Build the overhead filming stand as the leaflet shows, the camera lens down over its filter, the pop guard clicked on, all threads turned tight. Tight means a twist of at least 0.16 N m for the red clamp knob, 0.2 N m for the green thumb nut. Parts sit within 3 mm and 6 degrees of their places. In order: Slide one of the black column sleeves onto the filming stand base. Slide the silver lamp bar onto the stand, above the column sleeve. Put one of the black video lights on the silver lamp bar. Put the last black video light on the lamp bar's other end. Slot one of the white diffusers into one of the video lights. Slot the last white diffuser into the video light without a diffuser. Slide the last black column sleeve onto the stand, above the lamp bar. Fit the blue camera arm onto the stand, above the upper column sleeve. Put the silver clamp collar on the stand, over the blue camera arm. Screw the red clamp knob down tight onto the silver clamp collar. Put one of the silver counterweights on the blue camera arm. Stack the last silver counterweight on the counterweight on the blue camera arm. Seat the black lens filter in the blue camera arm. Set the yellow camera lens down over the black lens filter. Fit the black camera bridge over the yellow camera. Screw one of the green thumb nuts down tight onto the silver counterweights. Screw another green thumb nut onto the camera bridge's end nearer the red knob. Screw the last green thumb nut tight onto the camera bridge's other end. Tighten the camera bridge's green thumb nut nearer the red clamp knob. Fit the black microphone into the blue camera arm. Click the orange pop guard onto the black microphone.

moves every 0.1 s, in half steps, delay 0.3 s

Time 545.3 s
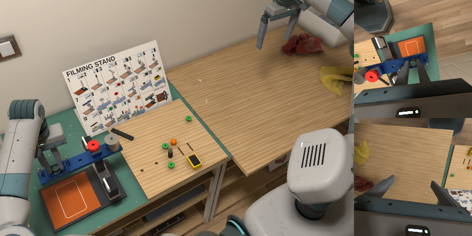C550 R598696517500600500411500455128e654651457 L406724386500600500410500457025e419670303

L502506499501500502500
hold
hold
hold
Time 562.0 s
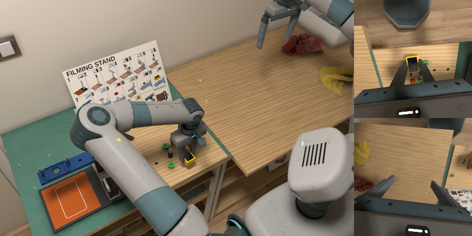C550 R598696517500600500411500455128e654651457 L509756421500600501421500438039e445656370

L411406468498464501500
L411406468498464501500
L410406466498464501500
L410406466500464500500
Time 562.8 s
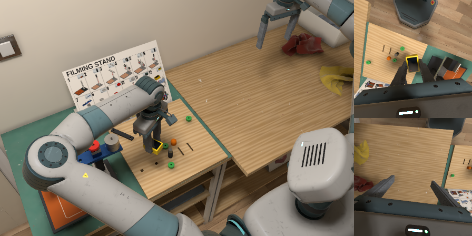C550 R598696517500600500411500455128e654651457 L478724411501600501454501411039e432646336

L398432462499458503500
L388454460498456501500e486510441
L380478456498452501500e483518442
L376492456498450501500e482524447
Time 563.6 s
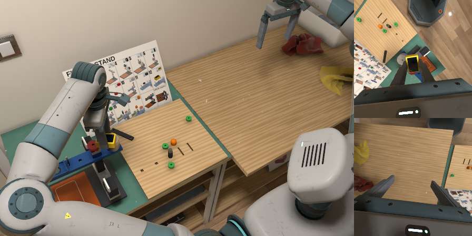C550 R598696517500600500411500455128e654651457 L441704398501600500504500400039e427648313

L378512455499450503500e489526472
L385522457501452502500e489528479
L413548469501464502500e485538485
L447570481499478503500e482552492
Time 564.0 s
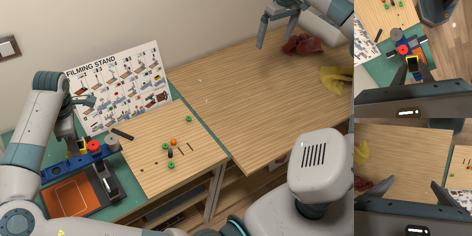C550 R598695517500600500411500455128e654651457 L420705391501600500534499406039e425653306

L477570492
L494552496
L502526499
L504510498
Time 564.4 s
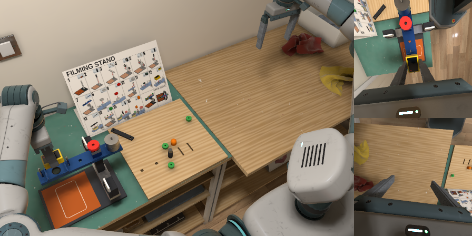C550 R598695517500600500410500455128e654651457 L405714386501600500552499414039e422661303

hold
hold
hold
hold
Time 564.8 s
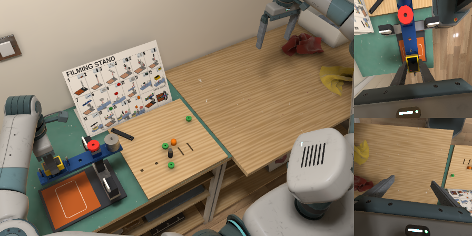C550 R598695517500600500411500455128e654651457 L405720386501600500552499415039e421663302

hold
L506496500
hold
hold
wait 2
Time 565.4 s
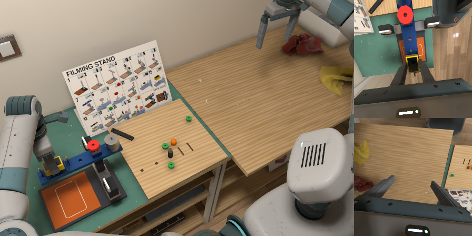C550 R598696517500600500411500455128e654651457 L405720386500600500552499415039e421663302

L502504499
L504510498501500502500
L504516498
L502516499
L502516499
L501516497
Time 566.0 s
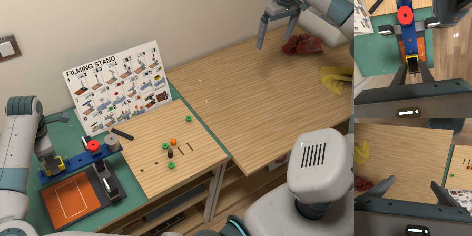C550 R598696517500600500411500455128e654651457 L405721386500600500552500415039e421664302

L501512497
hold
hold
hold
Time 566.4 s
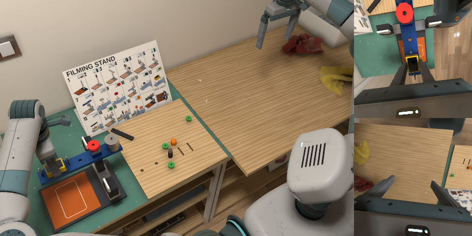C550 R598696517500600500411500455128e654651457 L405724386500600500552500415039e421665302

L504498498502500499513
hold
hold
L502498499
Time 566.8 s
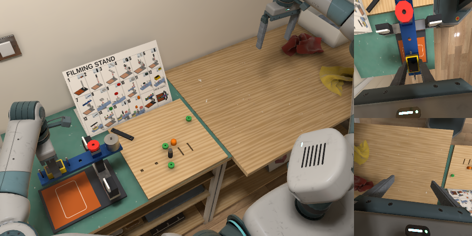C550 R598696517500600500411500455128e654651457 L405725386500600500552500415052e421665302

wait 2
L502486499
L504470500
L509444511500506500500
L517428525498512501500e512456540
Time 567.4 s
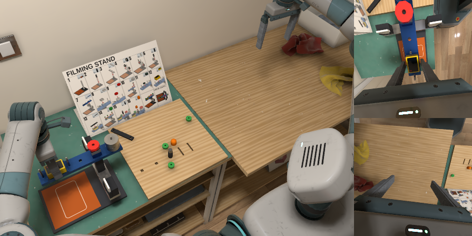C550 R598696517500600500411500455128e654651457 L405725386500600501552500415052e420666302

L532432556498522501500e516448565
L548450584500532500500e518450586
L558482604500540500500e518464601
L560510609501544502482e517478603
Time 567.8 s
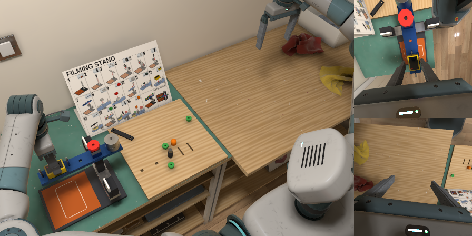C550 R598695517500600500411500455128e654651457 L407716389500600500548500412052e422660307

L559538606501542502500e514494602
L556556600502540499500e513508599
L555568596502538499500e513516594
L552574593502538499500
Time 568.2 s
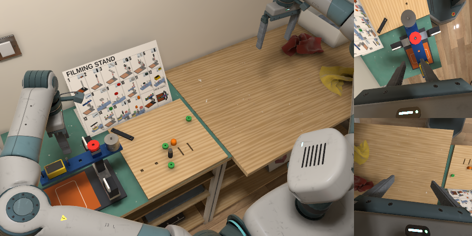C550 R598696517500600500410500455128e654651457 L416714406500600500527500404034e425655323

L552574593503538501500
L551576592502536499500
L549582588502534499500
L545590583502532499500e526540593
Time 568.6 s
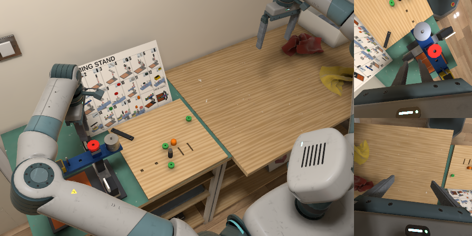C550 R598696517500600500411500455128e654651457 L425725423500600500504500400034e428658340

L543594578503532501500e526546589
L541596574503530501500e528552590
L541598572503530501500e529562585
L540600570503528501500e533564586
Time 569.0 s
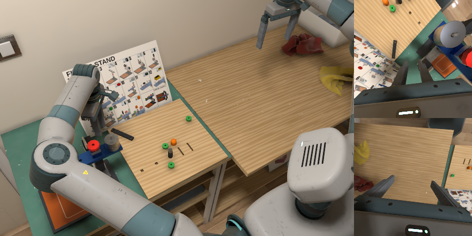C550 R598696517500600500411500455128e654651457 L434740439501600499483500401034e432664355

L536594567503526501500e535566581
L533584560503524501500e537560574
L525564544501518502500e532550556
L518542527502512499500e523534540
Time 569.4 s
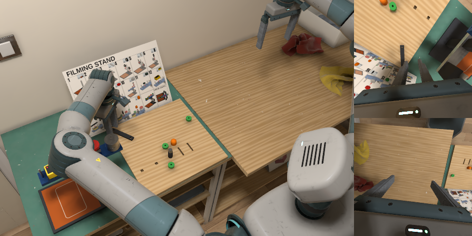C550 R598696517500600500411500455128e654651457 L441758452500600500466500406034e437674369

L508522514502506499500
hold
hold
L501498497
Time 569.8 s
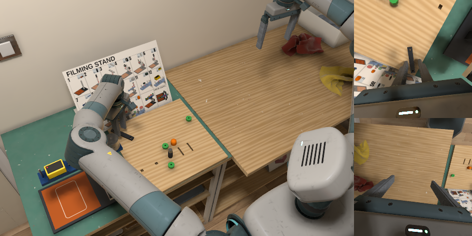C550 R598696517500600500411500455128e654651457 L445769460500600500456500410034e441680376

hold
L501500497
L501508497501502502500
L501520497
L501528497
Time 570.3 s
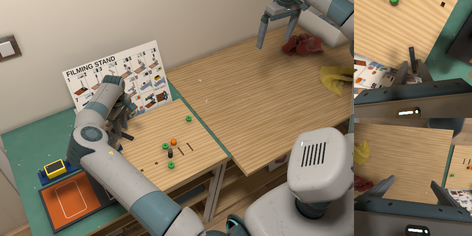C550 R598696517500600500410500455128e654651457 L445769460500600500456500410034e441681376

L498530496
L498520496
hold
hold
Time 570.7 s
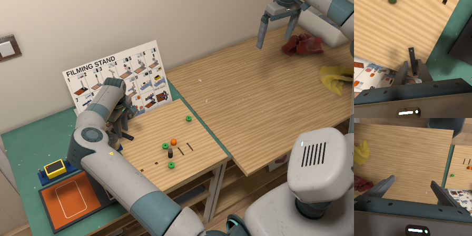C550 R598696517500600500411500455128e654651457 L445774460500600500455500411034e441683377

hold
L501498497500500500466
hold
hold
hold
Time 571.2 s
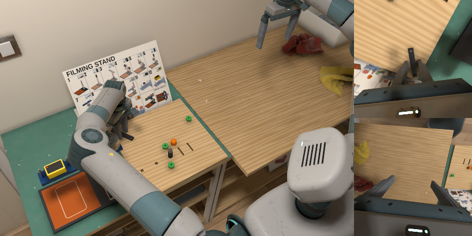C550 R598696517500600500411500455128e654651457 L445775460500600500455500411033e441684377

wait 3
L499498498
hold
hold
L499498498
hold
hold
L498486496
L497472493500498500500
L492446480500494500500
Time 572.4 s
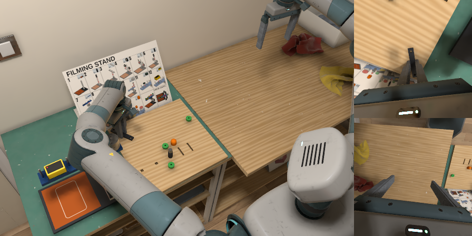C550 R598696517500600500411500455128e654651457 L445775460500600500455500411017e441684377

L484426466500488500500e484460472
L474406448500482500500e476444452
L469398435499476498500e472442442
L463396426499472498500e470442432
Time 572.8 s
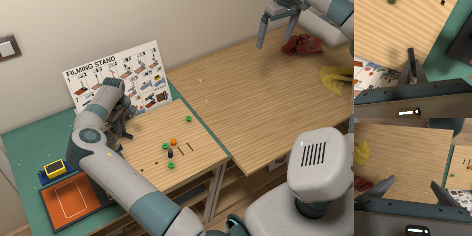C550 R598696517500600500411500455128e654651457 L444768458499600500458500409017e439680374

L462396425499472498500
L462398425497472499500
L462398425498472501500
L462398425498470501500
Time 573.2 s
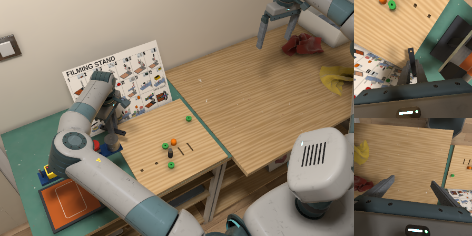C550 R598696517500600500411500455128e654651457 L438750446500600501472501404017e433668361

L461400421500468500500e486456430
L457404418499468498500e488458425
L455408412499468498500
L454412411497466499500
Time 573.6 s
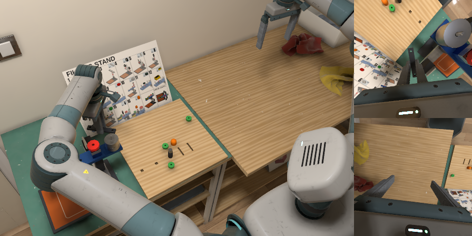C550 R598696517500600500410500455128e654651457 L431733433499600501489501401017e429660347

L454416409498464501500
L452424405498464501500
L450436400500462500500
L447460392499458498500e486502415
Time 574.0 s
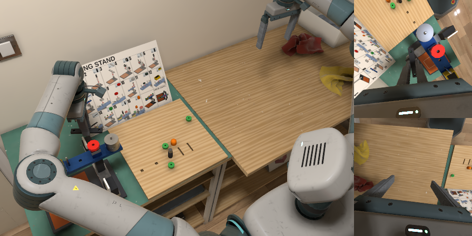C550 R598696517500600500411500455128e654651457 L422718419500600501510501400017e427655332

L443486389499456498500e485514411
L447506392497458499500e486524415
L451516403498464501500e487530427
L466518428498472501500
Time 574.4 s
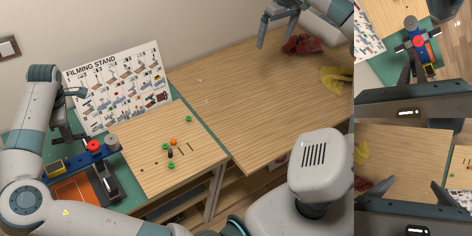C550 R598695517500600500411500455128e654651457 L413710401500600501534501406017e424655316

L478512453498482501500
L489508474498490501500
hold
hold
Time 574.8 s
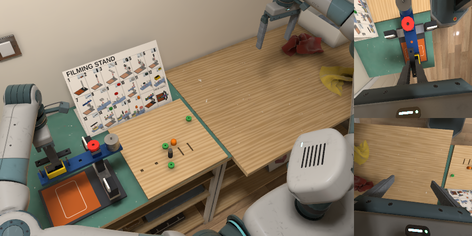C550 R598695517500600500410500455128e654651457 L406713387501600501551500414017e422660304

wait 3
L504496498
hold
hold
L506498500
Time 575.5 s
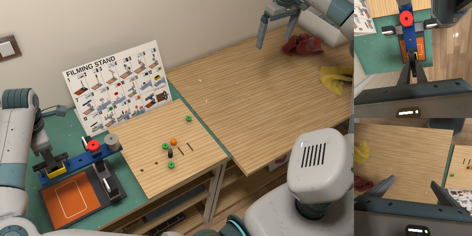C550 R598696517500600500411500455128e654651457 L405713386500600500552500415017e422660303

L506500500
L506504500
L504510498
L502514499
L501516497
L502516499
